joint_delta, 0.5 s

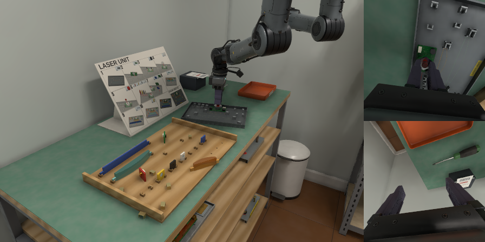R joints -9 -6 41 109 -55 -66 16, 397 -401 203, 48 -1 -88, 1 100 0, 94. L joints 0 -8 -36 71 25 -74 36, 349 -2 48, 0 0 -100, -41 91 0, 19. Torso joints 727. Base. Camera -256 975 499, 58 -69 -44, -76 -64 0

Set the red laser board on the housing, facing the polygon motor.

L449572522632445447409525 B500500500
